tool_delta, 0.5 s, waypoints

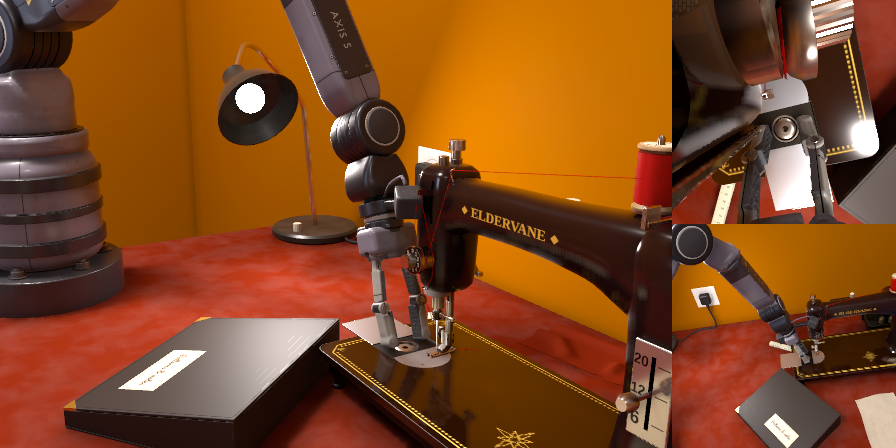R 67 286 670, 18 93 -31, -86 0 -50, 26. Camera 1093, 0 26 97, 100 0 0

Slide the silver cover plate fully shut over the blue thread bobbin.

R472500467500493501474
